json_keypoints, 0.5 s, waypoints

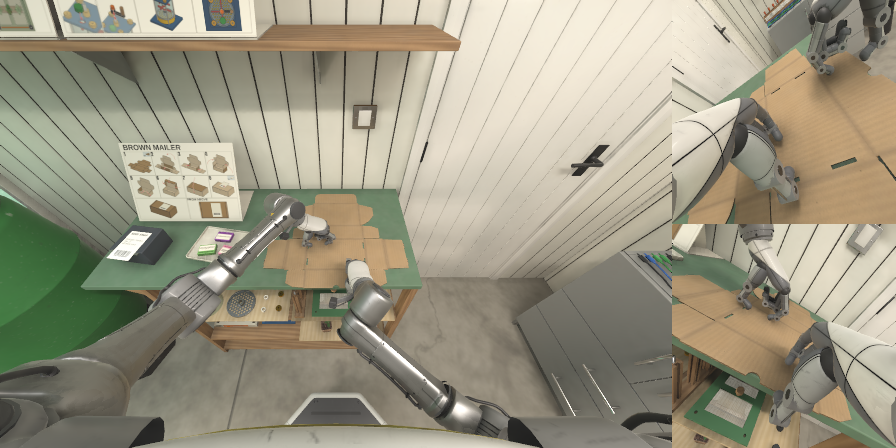R 497 -38 8, 20 14 -97, 98 0 21, 27, tips 15 21 122, 16 81 124, 6 47 80, -11 44 71. L 645 64 5, 1 0 -100, -17 98 0, 27, tips 15 -20 121, 17 -80 122, 6 -47 80, -11 -44 71. Base. Head 0 48. Camera 128 0 696, 67 0 -74, 0 -100 0
{"right": {"points": [472.8, -55.2, 124.3, 474.2, -38.5, 3.2, 520.5, -38.5, 12.9], "thumb": [14.8, 20.6, 122.3], "index": [16.5, 80.7, 123.8], "middle": [6.4, 47.5, 80.2], "ring": [-10.7, 43.7, 71.4]}, "left": {"points": [644.4, 63.6, 125.4, 640.9, 87.2, 5.5, 649.1, 41.0, 5.4], "thumb": [14.8, -20.4, 121.4], "index": [16.9, -79.7, 122.1], "middle": [6.4, -47.3, 80.2], "ring": [-11.1, -43.7, 71.4]}, "base": [0.0, 0.0, 0.000], "head": [0.000, 0.837]}

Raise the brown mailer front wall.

{"right": {"points": [484.9, -55.2, 125.8, 491.0, -38.5, 5.6, 527.5, -38.5, 13.3], "thumb": [15.1, 21.8, 122.3], "index": [16.7, 81.1, 122.9], "middle": [6.3, 47.3, 80.5], "ring": [-10.7, 43.7, 71.3]}, "left": {"points": [644.6, 65.0, 112.1, 640.1, 90.6, -7.5, 648.6, 43.4, -8.3], "thumb": [14.8, -22.2, 123.5], "index": [15.9, -85.5, 127.4], "middle": [6.4, -47.3, 80.1], "ring": [-11.1, -43.7, 71.3]}, "base": [0.1, 0.0, 0.000], "head": [0.000, 0.832]}
